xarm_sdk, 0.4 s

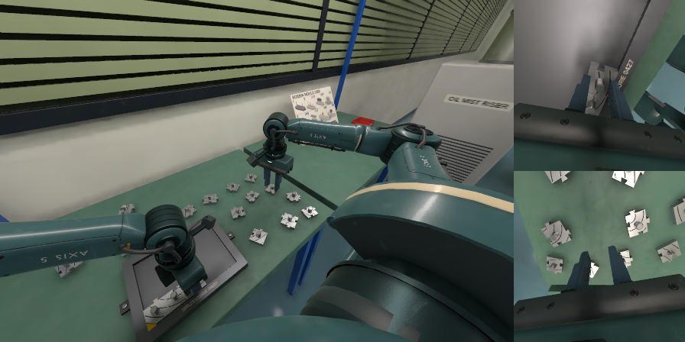R 403 -382 112, 1 0 -100, 97 24 1, 28. L 329 -50 40, 0 1 -100, -100 -8 0, 28. Base. Camera 96 -56 496, 62 -52 -59, -64 -77 0
right.set_servo_cartesian([402.5, -382.0, 111.9, 179.7, 0.3, 103.8])
right.set_gripper_position(219)
left.set_servo_cartesian([329.1, -49.6, 40.2, -179.8, 0.5, -85.3])
left.set_gripper_position(219)
base.move(0.0, 0.0, 0.0)

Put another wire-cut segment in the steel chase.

right.set_servo_cartesian([400.3, -389.3, 108.8, 179.7, 0.3, 104.8])
left.set_servo_cartesian([328.2, -48.8, 50.3, -179.8, 0.5, -85.4])
left.set_gripper_position(222)
base.move(-0.2, 0.2, 0.0)
